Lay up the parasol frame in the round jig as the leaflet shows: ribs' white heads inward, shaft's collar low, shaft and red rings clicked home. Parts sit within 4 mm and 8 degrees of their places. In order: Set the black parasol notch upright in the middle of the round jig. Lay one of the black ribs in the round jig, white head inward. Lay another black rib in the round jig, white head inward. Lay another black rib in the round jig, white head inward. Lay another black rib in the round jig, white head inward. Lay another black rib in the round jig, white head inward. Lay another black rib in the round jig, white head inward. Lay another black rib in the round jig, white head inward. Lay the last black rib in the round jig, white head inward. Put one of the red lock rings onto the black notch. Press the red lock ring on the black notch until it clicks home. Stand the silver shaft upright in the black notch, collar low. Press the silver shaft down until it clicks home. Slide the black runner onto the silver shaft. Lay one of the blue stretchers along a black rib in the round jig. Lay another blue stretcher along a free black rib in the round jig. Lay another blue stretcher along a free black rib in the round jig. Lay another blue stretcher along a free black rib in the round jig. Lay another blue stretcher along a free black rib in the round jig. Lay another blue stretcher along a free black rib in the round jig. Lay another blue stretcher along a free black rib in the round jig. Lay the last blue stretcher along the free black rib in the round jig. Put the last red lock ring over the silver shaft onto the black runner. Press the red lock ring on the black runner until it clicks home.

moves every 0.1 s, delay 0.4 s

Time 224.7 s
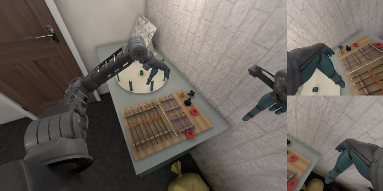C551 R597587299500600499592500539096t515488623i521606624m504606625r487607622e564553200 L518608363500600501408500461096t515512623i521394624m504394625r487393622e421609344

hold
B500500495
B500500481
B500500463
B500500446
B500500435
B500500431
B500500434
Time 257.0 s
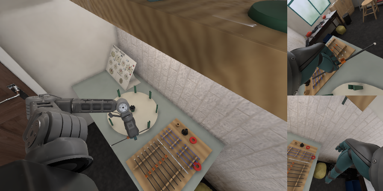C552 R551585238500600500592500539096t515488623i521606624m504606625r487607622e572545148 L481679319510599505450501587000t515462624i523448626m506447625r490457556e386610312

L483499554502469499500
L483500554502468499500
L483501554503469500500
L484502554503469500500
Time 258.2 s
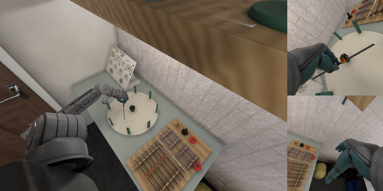C552 R551586238500600500592500539096t515488623i521606624m504606625r487607622e572545149 L459680385495598519403500474000t515462624i523448626m506447625r490457556e390625297

L492507530501487501500
L495505519501494501500t500489497i499506498
L498503509501498501500
hold
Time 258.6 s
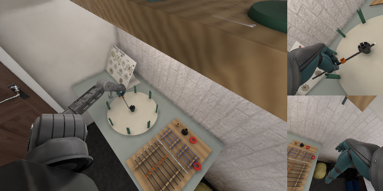C552 R551586238500600500592500539096t515488623i521606624m504606625r487607622e572545149 L453683404487597518420500440000t515462624i523448626m506447625r490457556e398630303

hold
hold
hold
hold
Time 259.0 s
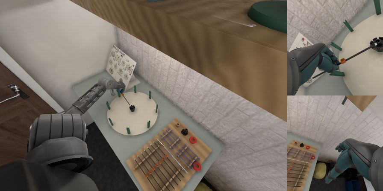C552 R551586238500600500592500539096t515488623i521606624m504606625r487607622e572545149 L452684409485597518423500436000t514462625i524448626m506447626r490457556e400631306

hold
L500499500501498500500
L500498499502496500500
L500498499503495500500
L500499499502495501500
L500502500
L500505500
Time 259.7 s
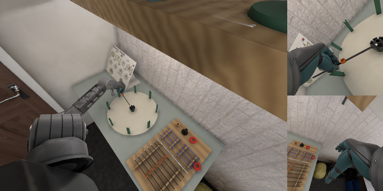C552 R551586238500600500592500539096t515488623i521606624m504606625r487607622e572545149 L452684409484597519424501435000t514462625i524448626m506446626r490457556e400631305

L499509500
L499510499
L500510500
L501508500
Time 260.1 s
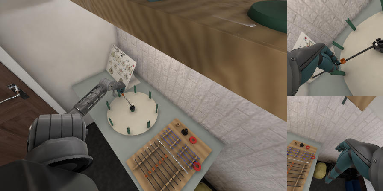C552 R551586238500600500592500539096t515488623i521606624m504606625r487607622e572545149 L452684409482596520428501431000t514462625i524448626m506446626r490457556e401633304

L500507500500500499500
L500507500499500498500
L500505500498500498500t502490496m500505497
L500503501
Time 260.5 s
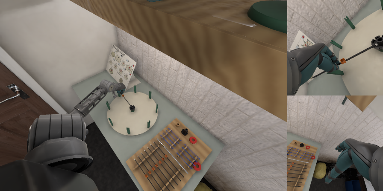C552 R551586238500600500592500539096t515488623i521606624m504606625r487607622e572545149 L451688409483596520428501431000t514462625i524448626m506446626r490457556e402633304

hold
L500501500
hold
hold
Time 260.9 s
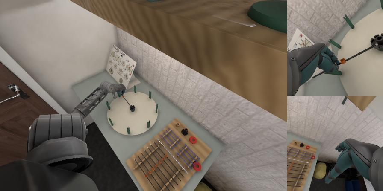C552 R551586238500600500592500539096t515488623i521606624m504606625r487607622e572545149 L452690409485597519428502431000t514462624i524448626m506447625r490457556e403634304

hold
L500501500499499500500t501495499i499503499m500502499
Lt500500501i500501500m500501500
Lt500502500i500498500m500498500
Lt500504500i500496500m500496500
L500496499t500510499i499486499m500489500r500501502
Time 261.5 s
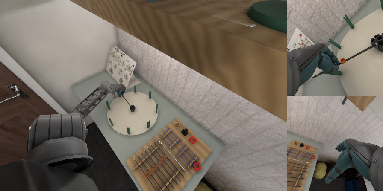C552 R551586238500600500592500539096t515488623i521606624m504606625r487607622e572545149 L452691409485597518428502431000t515462624i524448626m506447625r490457556e403634304

L500490498500501500500t501511499i500482498r500501505
L502482493500505499500t501505500i500485499r500501505
L505478485500510499500i501496499r500501505
L509478474499517499500t500498500i500502500r500501505
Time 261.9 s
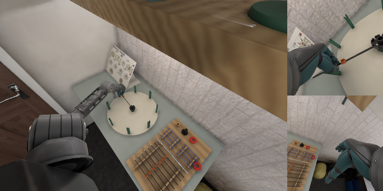C552 R551586238500600500592500539096t515488623i521606624m504606625r487607622e572545149 L452691409484597518429501430005t514466625i523448626m507444625r490457556e403634304

L512482465498523499500i500504500r500501504
L514487460498528499500r500501503
L515491457498530499500
L516494455497531499500e486489493
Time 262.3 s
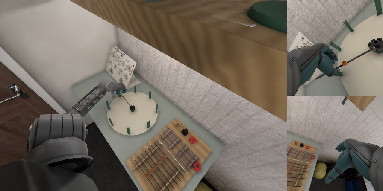C552 R551586238500600500592500539096t515488623i521606624m504606625r487607622e572545149 L453683405487597519422502437024t515473624i524432625m507435625r490459562e397630302

L516496453497532499500
L517498453497532499500
L517500452497532500500
L519501451497531500500
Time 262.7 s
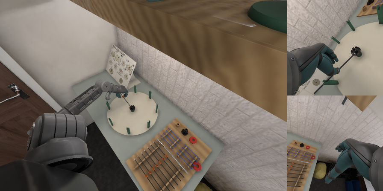C552 R551586238500600500592500539096t515488623i521606624m504606625r487607622e572545149 L459679388495598520404501471022t515472624i523435625m507435625r490460566e389624299

L519501450497531500500
L519502450497531501500
L519503450498532501500
L519503450498532501500
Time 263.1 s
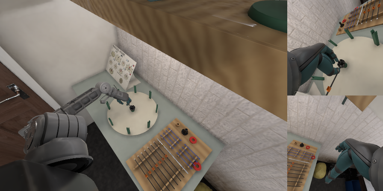C552 R551585238500600500592500539096t515488623i521606624m504606625r487607622e572545149 L466678369503598517401501515022t515472624i523435625m507435625r490460566e386621298

L519504449498531501500
L519505450498531502500
L519506450498531502500e511494527
L520506450498531502500
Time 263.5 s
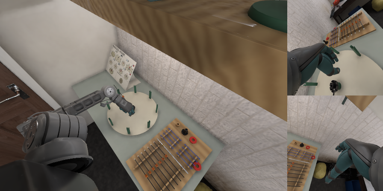C552 R551585238500600500592500539096t515488623i521606624m504606625r487607622e572545149 L474679348508599512417500555022t515472624i523435625m507435625r490460566e386618302

L520507449499531502500
L520507449499531502500
L520508449499531502500
L520509449499531502500
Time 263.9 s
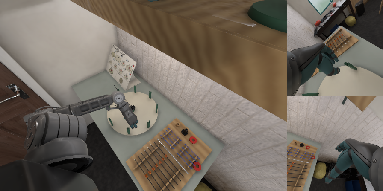C552 R551585238500600500592500539096t515488623i521606624m504606625r487607622e572545149 L481681328509599506448500585022t515472624i523435625m507435625r490460566e390616312

L519510449500531503500
L519510449500531503500
L519511449500531502500
L520513449500531502500
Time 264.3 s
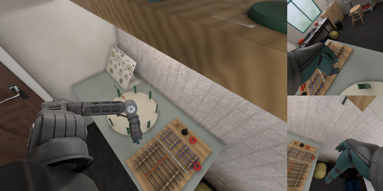C552 R551586238500600499592500539096t515488623i521606624m504606625r487607622e572545149 L489685307508600501489500599022t515472624i523435625m507435625r490460566e403619324

L519514449500531502500e554537480
L519515450501531502500
L518517452501530502500
L516519457501526502500
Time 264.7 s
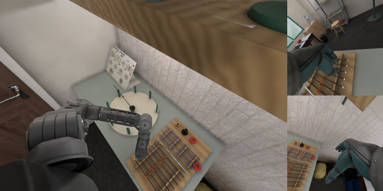C552 R551586238500600499592500539096t515488623i521606624m504606625r487607622e572545149 L497689287504600499531499595022t515472624i523435625m507435625r490460566e423631325

L514520463501520501500e544510485
L509516473501512500500e531504492
L506511485501505500500
L502506493
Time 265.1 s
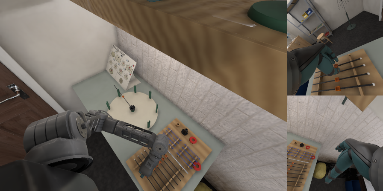C552 R551586238500600499592500539096t515488623i521606624m504606625r487607622e572545149 L504695267501600500568500574022t515472624i523435625m507435625r490460566e445643315

hold
hold
hold
hold
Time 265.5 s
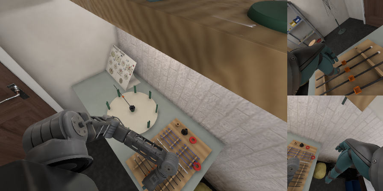C552 R551586238500600499592500539096t515488623i521606624m504606625r487607622e572545149 L508701258500600501578499562021t515472624i523435625m507435625r490460566e454644312

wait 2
L500505500t500496500i500505500m500505500
L499511500
L499513499i500506500m500506500
L500510500t500496500i500506500m500506500
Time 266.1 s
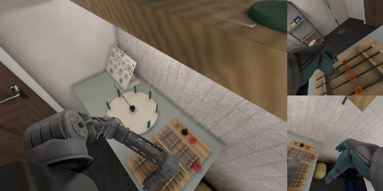C552 R551586238500600500592500539096t515488623i521606624m504606625r487607622e572545149 L508701257500600501578499563021t515472624i523435625m507435625r490460566e454644312

L500505500i500506500m500506500
L500502500499500499500t500496501i500506500m500506500
Lt500496500i500506499m500506499
L500500500500500500500t500495500
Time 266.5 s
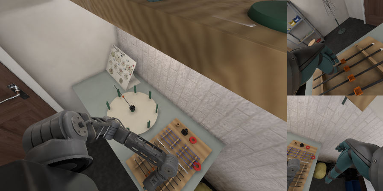C552 R551586238500600500592500539096t515488623i521606624m504606625r487607622e572545149 L508706257500600501578499563011t515467624i524442626m507442626r490460566e454645311

Lt500497499i500501499m500501499
Lt500494498i499503499m499502499
Lt501490497i498505499m499505498r500500497
Li498506498m499506497
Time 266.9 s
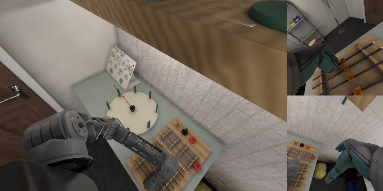C552 R551586238500600500592500539096t515488623i521606624m504606625r487607622e572545149 L508706257501600500578499563002t515464625i524447626m507447626r490460566e453645312

Lt501490497i499507498r500500497
Lr500500497
hold
Lr500500497
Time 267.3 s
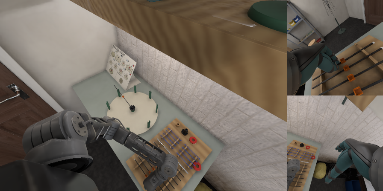C552 R551586238500600500592500539096t515488623i521606624m504606625r487607622e572545149 L508706257501600500578499563000t515462624i523447626m506447626r490460564e453645311

L501500501
Lr500499497
L502500501
hold
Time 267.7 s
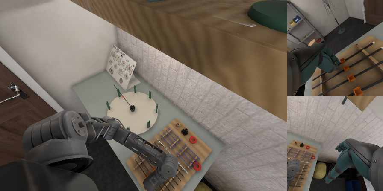C552 R551586238500600500592500539096t515488623i521606624m504606625r487607622e572545149 L508706257501600500578499563000t515462624i525448626m506448625r490460560e453645311

Lr500499498
hold
hold
L501495501i497507497r500499499
L501490501
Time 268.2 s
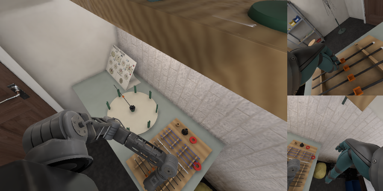C552 R551586238500600500592500539096t515488623i521606624m504606625r487607622e572545149 L508706257500600500578500563000t515462624i525448626m506447625r490458557e454645311

L501486503500499499500
L499482506500498500500
L496471515499494500500
L495461526499489499500e482485527
L493458539499482499500e473475539
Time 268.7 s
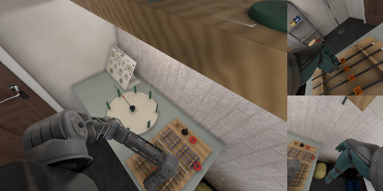C552 R551586238500600500592500539096t515488623i521606624m504606625r487607622e572545149 L508704257501600500578499563000t515463624i523448626m506448625r490457555e453644312

L491461547498476499500
L489466554498473498500e453466534
L488472559498472498500e447463528
L488479562498472497500e448458525
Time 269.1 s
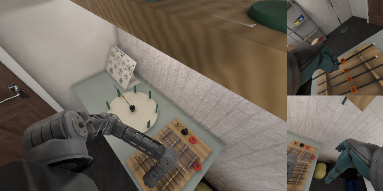C552 R551586238500600500592500539096t515488623i521606624m504606625r487607622e572545149 L507691265502600500571499571000t515463624i523448626m506448625r490457555e447638322

L488483564499472497500e451452523
L488488565500472497500e455449518
L487490565500472497500e459453509
L488493565500472497500e462468498
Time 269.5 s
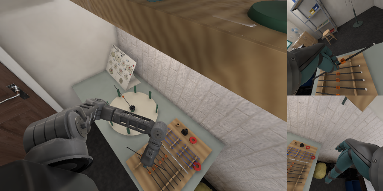C552 R551586238500600500592500539096t515488623i521606624m504606625r487607622e572545149 L503678286505600498540499592000t515463624i523448626m506448625r490457555e427623335

L488496565500472497500e466486487
L488498565501472497500e471501480
L488499566501473497500m500504499e477507479
L488501566502473498500e484509482
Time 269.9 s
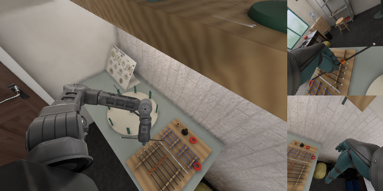C552 R551586238500600500592500539096t515488623i521606624m504606625r487607622e572545148 L498673312510600500503500600000t515463624i523448626m506448625r490457555e410606339

L488503565502473498500e490508486
L488504564502472498500e494508489
L488505564502473498500e498508493
L488506564503473498500e502507497
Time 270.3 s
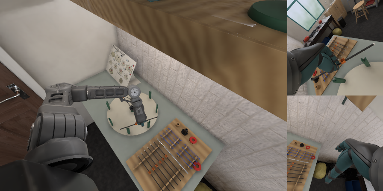C552 R551586238500600500592500539096t515488623i521606624m504606625r487607622e572545149 L494672338513599504465501594000t515463624i523448626m506448626r490457555e400607331

L489507564503473498500e505506500
L489508564503472499500e508505503
L489510564503472499500e511505506
L489511564504472499500t501490497i499505498m499505497e513505508
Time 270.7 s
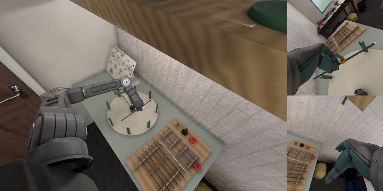C552 R551586238500600500592500539096t515488623i521606624m504606625r487607622e572545149 L489674365513599511433500574000t515463624i523448626m507448626r490457555e399610329

L489512562504472499500e516505510
L491513558503475500500e519504511
L492513551503480500500e521502513
L495510537502487500500
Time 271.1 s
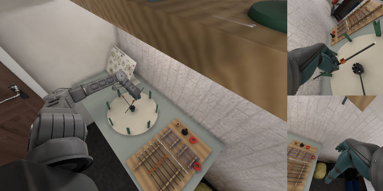C552 R551586238500600500592500539096t515488623i521606624m504606625r487607622e572545149 L484677391509598519410500543000t515463624i523448626m507448626r490457555e403612331

L497507522502493500500
L500504510
hold
hold
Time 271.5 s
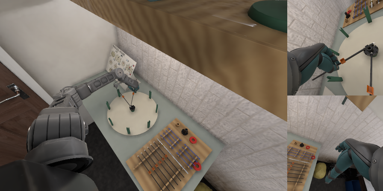C552 R551585238500600500592500539096t515488623i521606624m504606625r487607622e572545149 L480682413503597524401500512000t515463624i523448626m506448625r490457555e411613335

hold
hold
hold
hold
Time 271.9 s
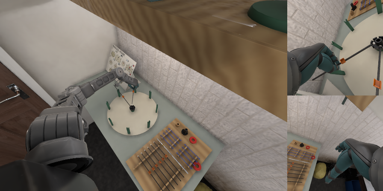C552 R551586238500600500592500539096t515488623i521606624m504606625r487607622e572545149 L480684417502597525400500508000t515463624i523448626m506448625r490457555e413614336

L501500498501501500500
L502501497502502500500
L502504497
L501506499
L500509500
L500510500
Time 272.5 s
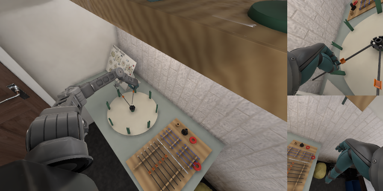C552 R551586238500600500592500539096t515488623i521606624m504606625r487607622e572545149 L480684417503597526400500509000t515463624i523448626m506448625r490457555e412614336

L500510500
L500508500
L500506500499500500500
L500506500498500500500
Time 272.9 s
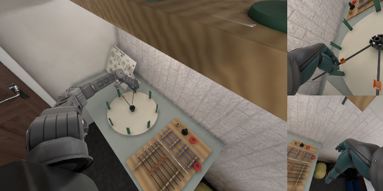C552 R551586238500600500592500539096t515488623i521606624m504606625r487607622e572545149 L481687417503596526400500510000t515463624i523448626m506448625r490457555e414616335

L500505501497499500500
L501504501
L500502500
hold
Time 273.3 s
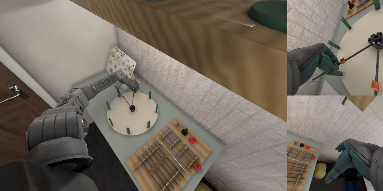C552 R551586238500600500592500539096t515488623i521606624m504606625r487607622e572545149 L481690417503597525400500510000t515463624i523448626m506448625r490457555e416617335

hold
hold
Lt500492497i499505498m500503498
L500501500t500497499i500502499m500501499
